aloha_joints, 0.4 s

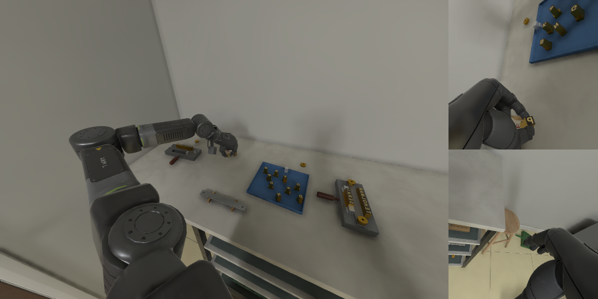R joints 5 80 46 130 -90 102 -147, 319 -388 241, 0 0 -100, 100 0 0, 96, tips 15 -12 123, 21 106 124, 4 106 125, -13 107 122, -28 104 102. L joints 72 103 -73 108 87 -44 -20, 398 548 77, 11 30 -95, -93 36 1, 2, tips 15 -34 124, 16 -58 125, 6 -45 63, -10 -42 56, -22 -42 51. Torso joints 246. Base. Head 56 32. Camera 82 74 503, 43 70 -57, 82 -57 -7
[1.262, 1.800, -1.278, 1.876, 1.515, -0.762, -0.341, 0.02, 0.015, -0.034, 0.124, 0.016, -0.058, 0.125, 0.006, -0.045, 0.063, -0.010, -0.042, 0.056, -0.022, -0.042, 0.051, 0.091, 1.393, 0.806, 2.268, -1.576, 1.786, -2.565, 1.00, 0.015, -0.012, 0.123, 0.021, 0.106, 0.124, 0.004, 0.106, 0.125, -0.013, 0.107, 0.122, -0.028, 0.104, 0.102, 0.246, 0.000, 0.000, 0.000, 0.969, 0.561]

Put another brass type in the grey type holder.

[1.288, 1.659, -1.252, 1.588, 2.018, -1.003, -0.532, 0.00, 0.016, -0.048, 0.119, 0.018, -0.045, 0.121, 0.006, -0.045, 0.063, -0.011, -0.042, 0.056, -0.022, -0.042, 0.051, 0.091, 1.393, 0.806, 2.268, -1.576, 1.786, -2.565, 1.00, 0.015, -0.012, 0.123, 0.021, 0.106, 0.124, 0.004, 0.106, 0.125, -0.013, 0.107, 0.122, -0.028, 0.104, 0.102, 0.246, 0.000, 0.000, 0.000, 0.969, 0.561]
